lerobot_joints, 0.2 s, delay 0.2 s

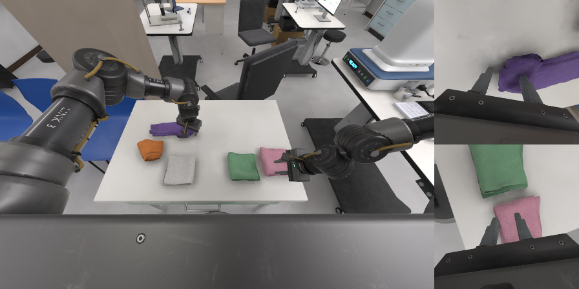R joints 101 53 -143 143 -26 -40 58, 357 -252 883, 31 31 -90, 94 0 33, 34. L joints 90 7 -123 79 -62 -7 -37, 590 143 821, 19 14 -97, 33 92 19, 57. Torso joints 754. Base. Camera 119 -1 1436, 53 0 -85, 0 -100 0
{"right_j1.pos": 101.4, "right_j2.pos": 52.9, "right_j3.pos": -143.4, "right_j4.pos": 143.3, "right_j5.pos": -25.7, "right_j6.pos": -40.2, "right_j7.pos": 58.0, "right_grip.pos": 31, "left_j1.pos": 89.7, "left_j2.pos": 7.5, "left_j3.pos": -122.6, "left_j4.pos": 79.3, "left_j5.pos": -62.1, "left_j6.pos": -7.5, "left_j7.pos": -37.0, "left_grip.pos": 51, "t1.pos": 754.0, "forward.pos": 0.0, "left.pos": 0.0, "turn_left.pos": 0.0}

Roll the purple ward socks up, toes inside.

{"right_j1.pos": 101.5, "right_j2.pos": 52.8, "right_j3.pos": -143.4, "right_j4.pos": 143.3, "right_j5.pos": -25.8, "right_j6.pos": -40.2, "right_j7.pos": 58.1, "right_grip.pos": 31, "left_j1.pos": 89.6, "left_j2.pos": 6.3, "left_j3.pos": -123.7, "left_j4.pos": 78.6, "left_j5.pos": -63.4, "left_j6.pos": -8.6, "left_j7.pos": -36.3, "left_grip.pos": 33, "t1.pos": 753.8, "forward.pos": 0.0, "left.pos": 0.0, "turn_left.pos": 0.0}
